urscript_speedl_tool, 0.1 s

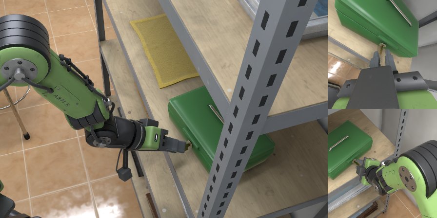R 68 772 503, 77 61 20, 63 -66 -41, 19. Camera 821, 4 78 63, 100 -5 0

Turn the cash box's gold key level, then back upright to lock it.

speedl(in_tool([0.010, -0.012, 0.059, 0.00, 0.00, 0.00]), a=5)
rq_move(205)
